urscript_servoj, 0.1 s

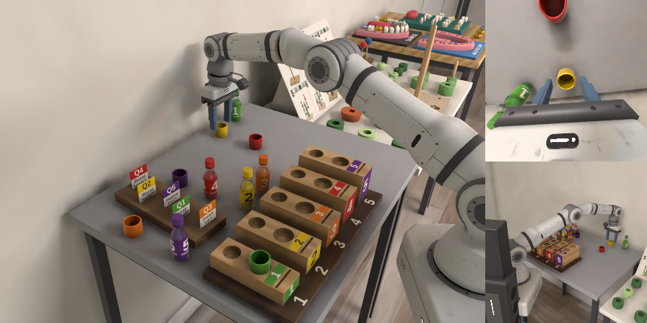R joints 44 65 39 0 76 -10, 599 -517 826, 0 0 -100, 55 83 0, 55. Torso joints 399. Base. Camera 471 610 1417, 5 -84 -54, -100 -6 1
servoj([0.7651, 1.1341, 0.6852, 0.0011, 1.3183, -0.1802])
rq_move(128)
set_torso([0.399])
set_base([0.000, 0.000, 0.0000])

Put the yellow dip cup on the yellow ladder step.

servoj([0.7650, 1.1463, 0.6995, 0.0011, 1.2910, -0.1800])
